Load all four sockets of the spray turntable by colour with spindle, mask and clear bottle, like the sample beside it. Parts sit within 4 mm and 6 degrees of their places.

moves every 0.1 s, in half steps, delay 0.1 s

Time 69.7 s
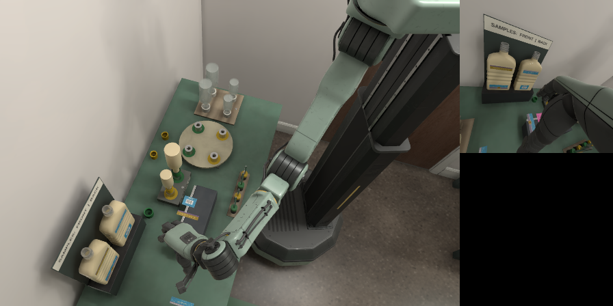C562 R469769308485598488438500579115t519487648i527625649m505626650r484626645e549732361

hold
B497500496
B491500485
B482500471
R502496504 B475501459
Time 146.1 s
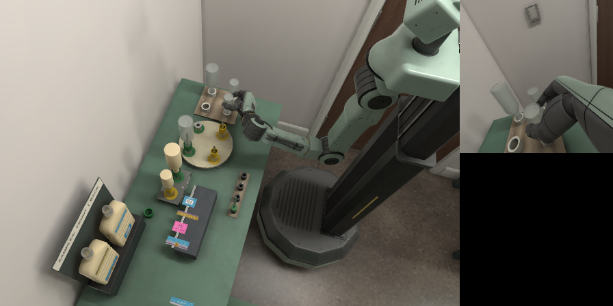C562 R510806478434558549559500580021t519527649i520582650m508553582r486549573e611809421

R484458463500494500500
R475456443500490500500t502518496m500500497r500501497
R464450432500484500500m500501498r500501497
R458446428500480500500
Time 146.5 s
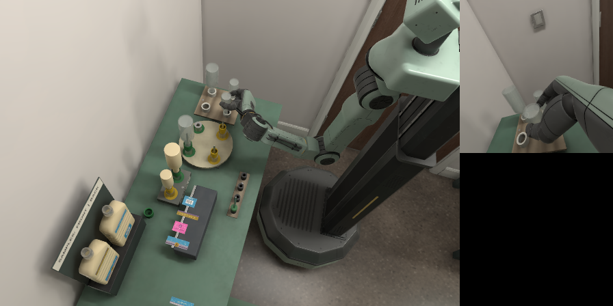C562 R507796469432558545555500583021t519528649i520582650m508553578r486550570e606809420

R459442430500478500500
R462442433500476500500
R476452424500472500500
R490460414500470500500
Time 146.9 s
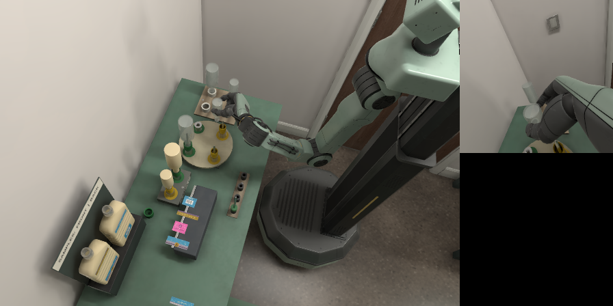C562 R498784453426558534541499591021t519528649i520582650m508554576r486551568e596807417

R500468408501472502500
R502474408501474502500
R502482418500478500500
R501486434498484501500
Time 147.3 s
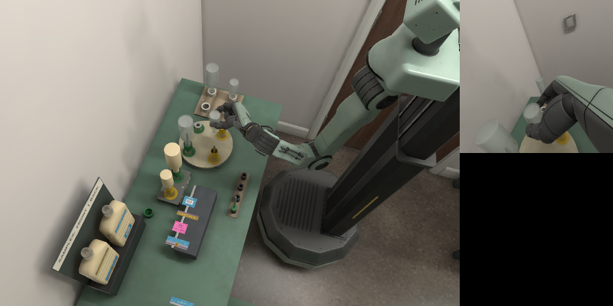C562 R496777432420558518521499598021t519528649i520582650m508554576r486551568e596807413

R502492452498490501500
R501498468500494500500
R500500483499496498500
R500500496
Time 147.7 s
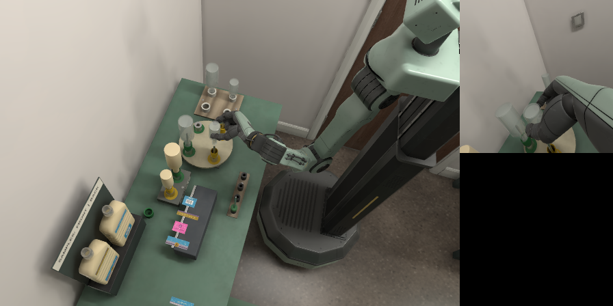C562 R497775421419558511513499599021t519528649i520582650m508554576r486551567e595807410

hold
hold
R500506500501500502500
R498516501
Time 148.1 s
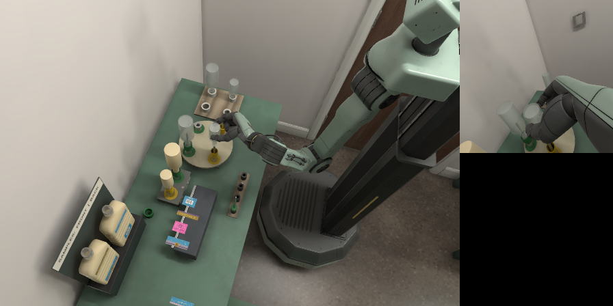C562 R497775420419558510512499599021t519528649i520582650m508554576r486551567e595807410

R499526503
R501532502
R500534500
R500536500
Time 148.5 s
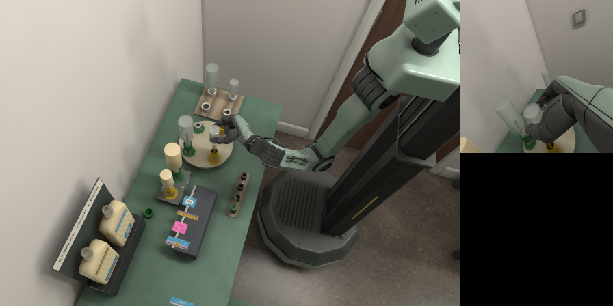C562 R496780420419558511512499599021t519528649i520582650m508554576r486551567e599808412

R500530500t503518496m500500499r500501500
R502524499
R500520500
R500520500
